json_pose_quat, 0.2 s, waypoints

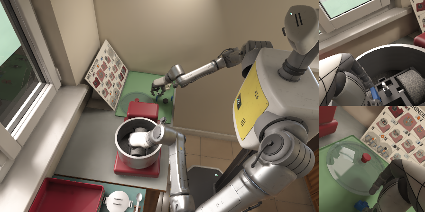R 482 -443 65, 0 0 -100, 100 6 0, 16, tips 15 28 134, 17 74 135, 7 47 80, -11 43 71. L 524 34 199, 1 -21 -98, -100 -5 0, 11, tips 15 -31 134, 16 -69 135, 7 -48 68, -11 -47 60. Base. Camera 433 550 1101, 2 -65 -76, -99 -12 8
{"right": {"position": [0.482, -0.443, 0.065], "rotation": [0.001, 0.686, 0.728, 0.001], "gripper": 0.016, "thumb": [0.015, 0.028, 0.134], "index": [0.017, 0.074, 0.135], "middle": [0.007, 0.047, 0.080], "ring": [-0.011, 0.043, 0.071]}, "left": {"position": [0.524, 0.034, 0.199], "rotation": [0.074, 0.720, -0.686, 0.079], "gripper": 0.011, "thumb": [0.015, -0.031, 0.134], "index": [0.016, -0.069, 0.135], "middle": [0.007, -0.048, 0.068], "ring": [-0.011, -0.047, 0.060]}, "base": [0.000, 0.000, 0.000]}

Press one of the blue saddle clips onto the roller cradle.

{"right": {"position": [0.482, -0.443, 0.050], "gripper": 0.012, "thumb": [0.016, 0.031, 0.134], "index": [0.017, 0.070, 0.135], "middle": [0.006, 0.047, 0.080], "ring": [-0.011, 0.044, 0.071]}, "left": {"position": [0.524, 0.034, 0.193], "rotation": [0.077, 0.723, -0.682, 0.075], "gripper": 0.000, "thumb": [0.018, -0.061, 0.122], "index": [0.022, -0.040, 0.123], "ring": [-0.011, -0.046, 0.061]}}
